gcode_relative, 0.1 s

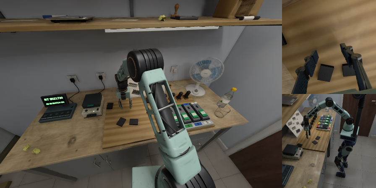R 534 229 92, -1 -1 -100, 5 -100 0, 64. Base. Camera 4 130 703, 74 -4 -67, -5 -100 0

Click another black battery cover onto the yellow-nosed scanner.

G91 G1 X10.1 Y22.6 Z-3.3 A-0.2 B0.0 C-0.5 S64.2
